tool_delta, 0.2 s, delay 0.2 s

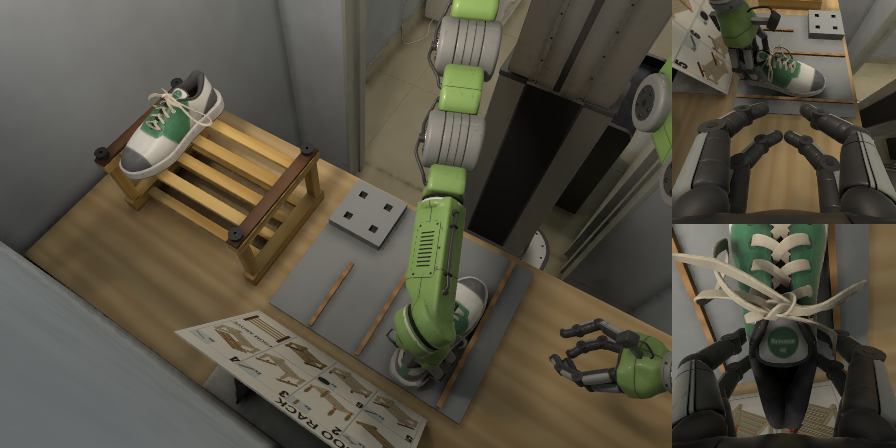R 127 965 249, 9 99 10, 73 0 -68, 70, tips 18 -45 147, 18 41 146, -18 43 146, -18 -44 146. L 353 821 207, -60 71 37, 52 0 85, 33, tips 18 25 147, 18 -25 146, -18 -8 147, -18 8 146. Base. Camera 1024, -4 87 49, 100 4 0

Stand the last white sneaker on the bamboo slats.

R502500492500502500484t500532493i500454485m500453485r500547485 L500500500500500500501t500500500i500500500m500500500r500500500 B500500500
